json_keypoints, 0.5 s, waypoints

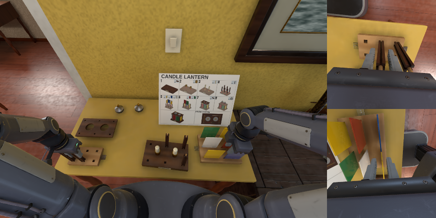R 308 -264 955, 0 0 -100, -100 0 0, 22. L 267 412 900, 0 0 -100, -1 100 0, 30. Base. Camera 48 4 1527, 62 3 -78, 5 -100 0
{"right": {"points": [307.9, -264.2, 1074.6, 329.0, -263.8, 954.6, 286.5, -264.0, 954.6]}, "left": {"points": [267.0, 411.8, 1019.5, 266.6, 436.4, 899.5, 266.9, 386.8, 899.6]}, "base": [0.0, 0.0, 0.000]}

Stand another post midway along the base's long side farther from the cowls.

{"right": {"points": [307.8, -264.4, 1074.6, 328.8, -263.9, 954.6, 286.4, -264.0, 954.6]}, "left": {"points": [266.4, 411.7, 1019.6, 266.0, 426.3, 899.6, 266.4, 397.0, 899.6]}, "base": [0.1, 0.0, 0.000]}
